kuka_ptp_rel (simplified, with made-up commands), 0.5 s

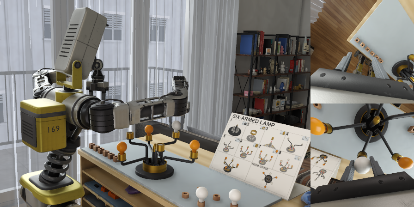R joints 95 15 -83 61 91 -100 -167, 549 -91 212, -2 1 -100, -54 84 1, 44. L joints 116 71 -96 106 -77 105 -118, 391 349 267, 0 1 -100, 43 -90 0, 60. Torso joints 443. Base. Camera -585 -1176 613, 66 73 -18, 74 -67 3

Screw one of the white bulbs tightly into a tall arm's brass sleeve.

R: PTP_REL {A1 0.40, A2 -0.20, A3 -0.83, A4 -0.03, A5 0.33, A6 0.25, A7 47.16}
R: GRIP(41.6)
